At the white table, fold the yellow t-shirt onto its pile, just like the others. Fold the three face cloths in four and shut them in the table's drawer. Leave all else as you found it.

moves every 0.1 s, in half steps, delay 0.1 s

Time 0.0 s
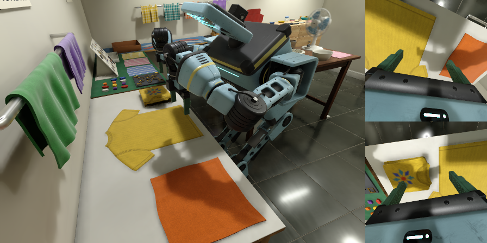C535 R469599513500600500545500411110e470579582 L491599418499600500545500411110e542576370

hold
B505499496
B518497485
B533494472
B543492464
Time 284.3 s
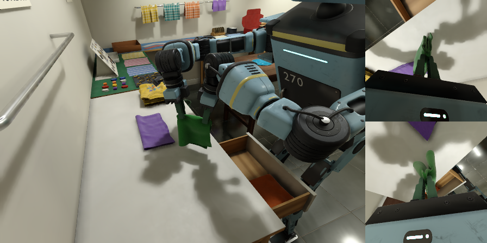C535 R495601403517598493536500593008e516557477 L515601395483598507463500407009e566567329

hold
hold
hold
hold
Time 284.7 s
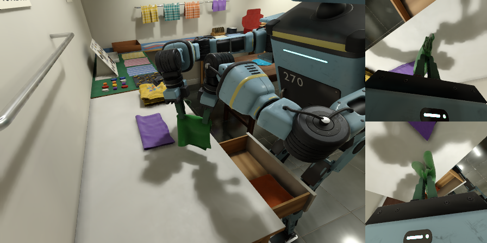C535 R495601403517598493536500593008e516557477 L515601395483598507463500407009e566567329

hold
hold
hold
hold
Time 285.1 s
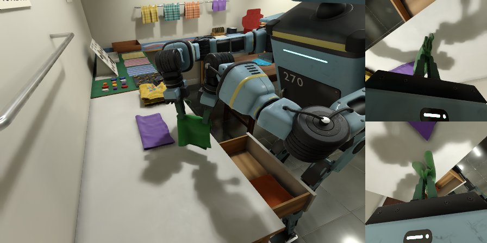C535 R495601403517598493536500593008e516557477 L515601395483598507463500407009e566567329

hold
hold
hold
hold
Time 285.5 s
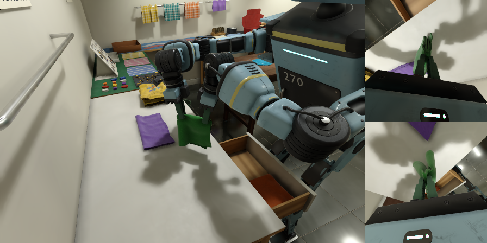C535 R495601403517598493536500593008e516557477 L515601395483598507463500407009e566567329

hold
hold
hold
hold
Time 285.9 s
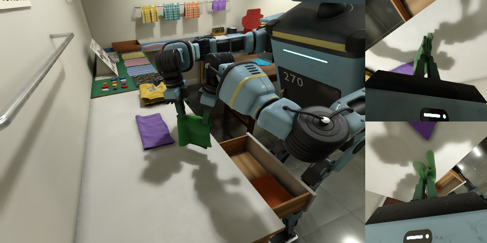C535 R495601403517598493536500593008e516557477 L515601395483598507463500407009e566567329

hold
hold
hold
hold
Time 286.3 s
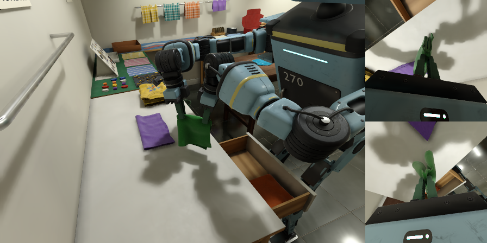C535 R495601403517598493536500593008e516557477 L515601395483598507463500407009e566567329

hold
R508500502500508500500 L507500498500508500500
R518500502500516500500 L514500495500514500500
R522500503500518500500 L516500492500516500500
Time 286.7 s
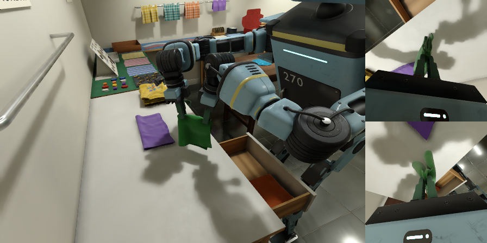C535 R497602403516598492541500591008e516557479 L516601394483598508459500409009e567567328

R522500503500516500500 L518500494500516500500
R524500504500516500500 L518500494498516500500
R523500506498516500500 L520500495498516500500
R526500504498516500500 L520500493500516500500
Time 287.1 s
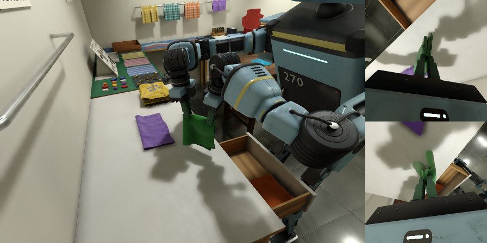C535 R502601404515598490552501586007e517558483 L520601393484598509448499414008e568568325

R528502505500518500500 L522500493500516500500
R530500505500518500500 L522500493498518500500
R532500506500518500500 L524500493498520501500
R535500507498520501500 L526500494498520501500
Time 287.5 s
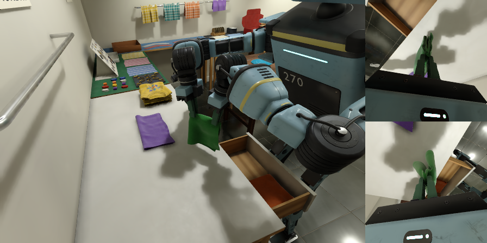C535 R507601405513598488561502579007e517559486 L524601392485598510439499421008e570568322

R539502507498520501500 L528502494498520500500
R541502508498520501500 L531502493498520501500
R544502506500522502500e502498519 L532502493498522501500
R546500507499522504500 L536500496498522501500
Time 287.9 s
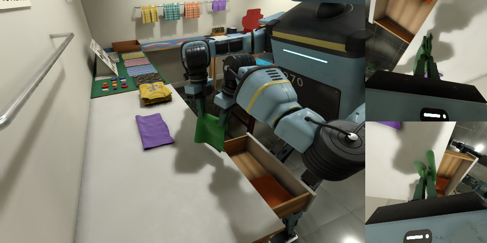C535 R516602406510598484572504569007e518561490 L530602391485598511428497431008e572569319

R548500507497522503500 L538500497495522503500
R551504508497524503500 L539502499495524505500
R555508511497524505500 L542508498495524505500
R563522511495524511500 L548522499494524509500
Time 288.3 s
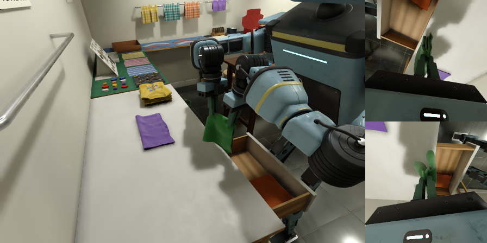C535 R528603408502598481584508554007e519562494 L540603390484598510416492446007e575570314

R569536513492526517500 L553536502490524514500
R567548514490524522500 L550548504487522520500e513514489
R557554512490520524500 L544552504486520525500
R539554507490516524500 L530552503488514526500
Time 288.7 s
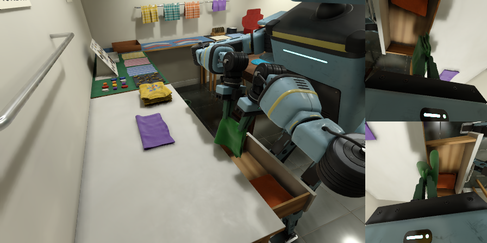C535 R541611410486596476589523540007e520566495 L549611391473596507411478460007e577573312

R523550506490510524500 L518548502490508524500
R513546505490506526500 L508546502490506524500
R509544504489504528500 L505544503490504526500
R505542503489504528500 L504540501490502526500
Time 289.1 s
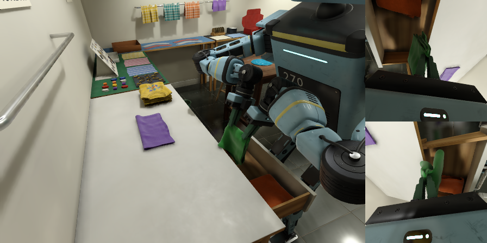C535 R546621412467590470585541531007e522575493 L553621391456590502414459469007e579578313

R502538500490502526500 L504538501490502526500
R498532500492502525500 L500534500490502524500
R496528499492500525500e510524492 L496528499492500525500
R494526499492500525500e508520492 L495524497492500523500
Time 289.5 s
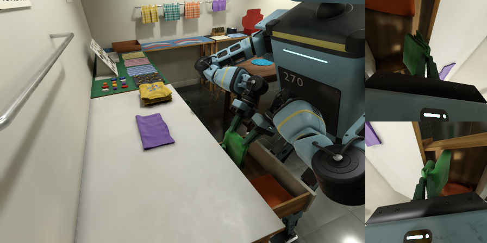C535 R546629412451580465576559527007e525584492 L553629391440580496424441473007e580584316

R492524498492500523500 L495524497492500523500
R492522498493500521500 L492522498493500521500
R490520498493500521500 L490520498493498521500
R490518498493500519500 L491518496491498519500
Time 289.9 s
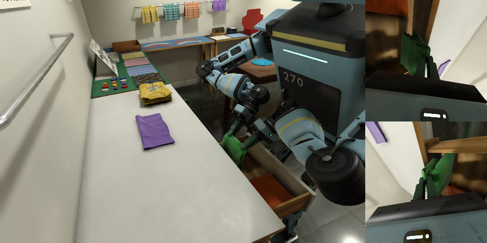C535 R545634411439569461566572523007e527588490 L552634391428569493434428477007e580587319

R490518498493500519500 L493518496492500517500
R490516498494500517500 L493516496494500517500
R492514498494500515500 L493514496494500517500
R492512498494500515500 L493512496494500515500e497506512
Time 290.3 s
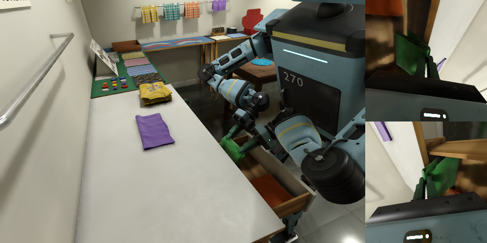C535 R543638410431558458556581520007e529592490 L550638390420558489444419480007e580590321

R492512498494500515500 L492512498495500513500e497506512
R492512498495500513500 L491512496495500513500e504512509
R493512496495500513500e512518501 L491512496497500514500e511518505
R491510496497500514500e515522506 L493510496497500514500e514520503
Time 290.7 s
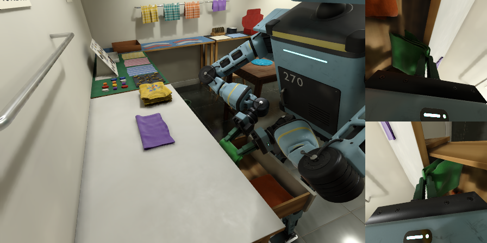C535 R541640410425549455547587516006e530594489 L548640390414550487453413484007e580592324

R492510498497500512500e515518506 L495510497495500511500e514520503
R496506499498500508500e509510504 L495506497
Re504504501
hold
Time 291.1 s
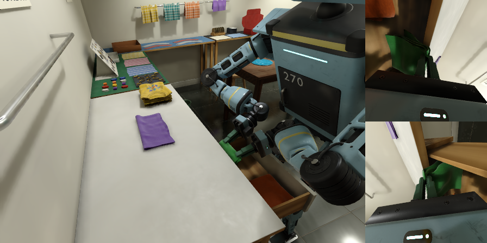C535 R540642409422543455541590515006e533598490 L547642389411544487458410486007e583595324

hold
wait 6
R503500503500502498500 L506500501500500498500e507508498
R509500504501504494500 L512500503503500497500e514514495
R513498505502504492500 L514500503503500495500e518516494
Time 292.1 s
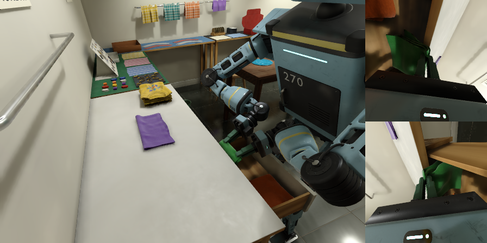C535 R541642410422545455543589515006e533598490 L548642389412545487457411485007e583596323

R513498505502500492500 L514500503502500492500e517514496
R513500505502500490500 L516500504502498490500
R513502505504500491500 L516500504502498490500
R513500505504500491500 L516500504504498491500
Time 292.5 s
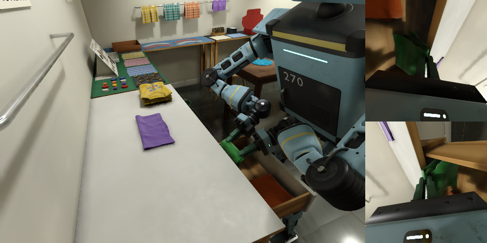C535 R544642411425551457549586516006e534598491 L551642390415551487451414483007e586599322

R515500506505498489500 L517500504505500489500
R517500506505500487500 L517500504505500489500
R517500508505500487500 L517500504505500487500
R519502507505500487500 L519502505504500484500
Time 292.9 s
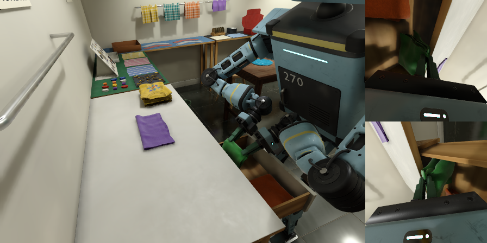C535 R547642412430558458556581519006e534598491 L554642391419558489445419480007e587599322

R519504507506500485500 L521502507504500484500
R520506509506500483500 L521504507506498485500
R520506509506500483500e498498501 L521506507506498483500
R519508507506502483500e498498500 L519508505506500483500
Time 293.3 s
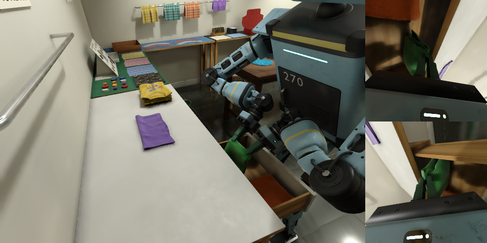C535 R551643413438567460564573523006e534598492 L559643393426567491436427477007e589600321

R519508507506502483500e500498500 L519510505506500483500
R521512507507500481500 L521510505507500481500
R523514508507500481500 L523514508507500479500
R521516507509500481500 L521516507507500481500e505502495
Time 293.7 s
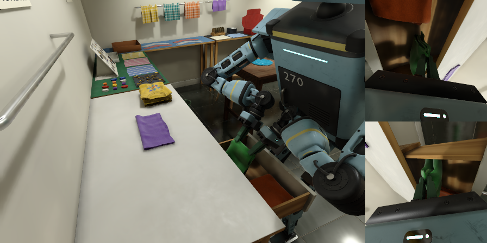C535 R556645414447576464573563525006e534598493 L563645394436577494427437474007e590601320

R521520507509500480500 L521520505507500481500e505502495
R519522507507500479500 L519520505507500481500e508504494
R519522509507500481500 L519522507507500479500e510506494
R517522508507500481500 L517522506507500481500e510504494
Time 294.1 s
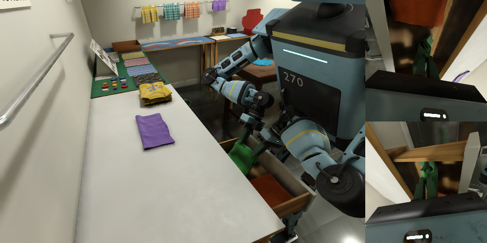C535 R561650416460586468582549529006e535599494 L568650396449586499418451471007e592602319

R515522506509500481500 L517522504507500481500e510502494
R513524505508500483500 L515522506507500481500e508502494
R513524505506500483500 L514524503506498483500e507504496
R511522505506502483500 L512522503506498485500
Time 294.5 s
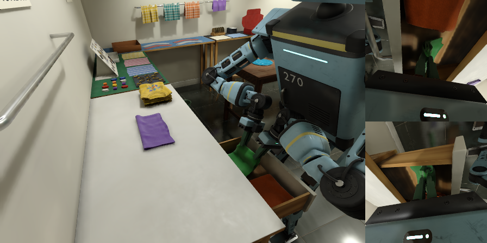C535 R563654417470591473587538531006e535599495 L571654397459591502413462469006e594603318

R509520504506502483500 L509522504504500484500
R509520504506500485500 L510522502504500484500
R507520504505500487500 L510520502506500485500
R508520502505500487500 L508518502505500487500
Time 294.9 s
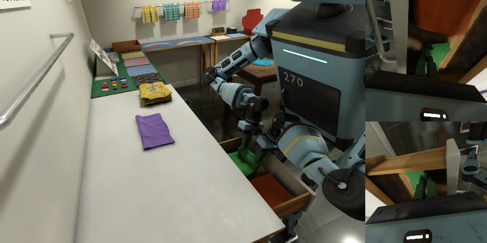C535 R566659418480595476591527531006e535599496 L573659397470595505410473467006e595604318

R507518504505500489500 L508518502505500489500
R507516504505500489500 L507518504505500489500
R505516503505500489500 L506516501503500488500
R504516501504500491500 L504514501503500488500
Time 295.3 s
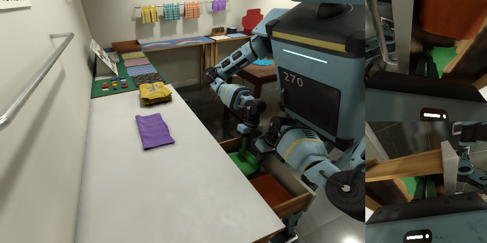C535 R567663418489597480593517532006e536599496 L575663398479597509407483466006e597605317

R504514501502500490500 L504514501504500491500
R505514503502500490500 L506514501504500491500
R503512503502500492500 L506512501502500492500
R501508502503500495500 L502508500501500494500
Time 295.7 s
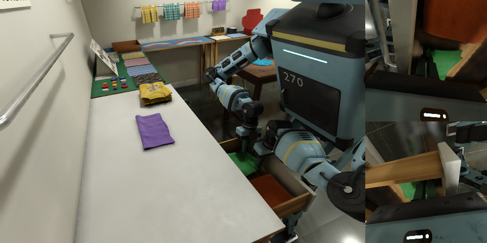C535 R568665419495598482594511532006e536599497 L576666398485598511407489466006e597605316

hold
R500502500
hold
R500502500500500500514 L500500498500500500506
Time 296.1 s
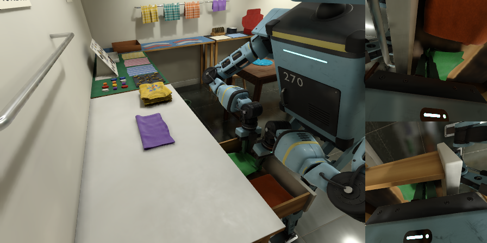C535 R568666419496598483594509533006e536599497 L576666398486598511406491466006e597605316

R500502500500498500503 L500500498500502500500
R500502500500498498500 L498500500500502498505
R497502497500500498497 L496498499
R495500497500500500512 L496498499500500500507
